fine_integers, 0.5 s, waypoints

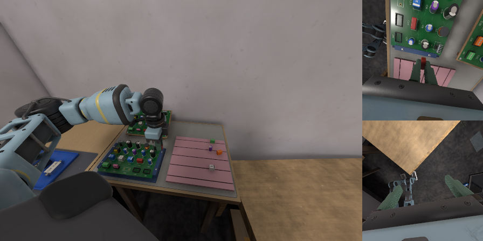R 341 -363 218, 0 0 -100, 0 -100 0, 110. L 444 309 86, 1 0 -100, 91 41 1, 11. Base. Head 32 36. Camera 196 46 473, 69 43 -59, 53 -85 0
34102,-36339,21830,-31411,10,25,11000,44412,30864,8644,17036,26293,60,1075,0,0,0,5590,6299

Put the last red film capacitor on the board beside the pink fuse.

34093,-36338,21803,-31422,7,31,11000,33431,37826,8588,17076,26338,-5,0,-18,-11,2,5569,6303
